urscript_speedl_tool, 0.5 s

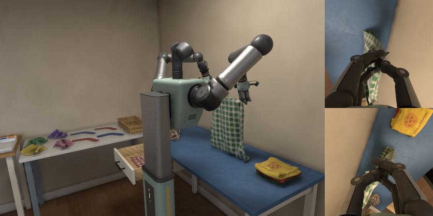R 546 270 1397, 28 94 20, -48 32 -82, 0, tips 0 4 139, 23 -7 141, 0 17 150, -23 -8 141. L 377 246 1677, 32 94 15, 79 -35 50, 0, tips 0 1 141, 23 4 142, 0 -15 149, -23 -1 144. Base. Camera 1559, -1 21 98, 100 5 0

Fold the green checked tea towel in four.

speedl(in_tool([-0.054, 0.105, 0.054, -0.17, -0.09, 0.01]), a=5) # right
rq_move(255) # right
set_thumb([0.000, 0.000, 0.000]) # right
set_index([0.000, 0.000, 0.000]) # right
set_middle([0.000, 0.000, 0.000]) # right
set_ring([0.000, 0.000, 0.000]) # right
speedl(in_tool([0.004, -0.122, 0.052, 0.21, 0.00, 0.01]), a=5) # left
rq_move(255) # left
set_thumb([0.000, 0.000, 0.000]) # left
set_index([0.000, 0.000, 0.000]) # left
set_middle([0.000, 0.000, 0.000]) # left
set_ring([0.000, 0.000, 0.000]) # left
set_base([0.000, 0.000, 0.000])
